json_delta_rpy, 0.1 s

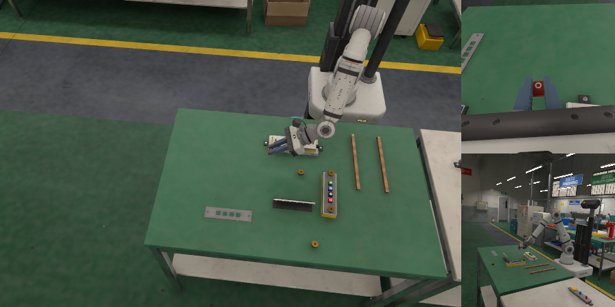R 495 -315 94, 15 -83 -54, -98 -18 -1, 15. Base. Camera 1262 -397 1206, -55 -6 -83, -11 99 0

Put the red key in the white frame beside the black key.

{"arm": {"position": {"x": -19.0, "y": 12.7, "z": 0.0}, "rotation": {"roll": 0.2, "pitch": 0.4, "yaw": -2.5}, "grip": 0.11}}
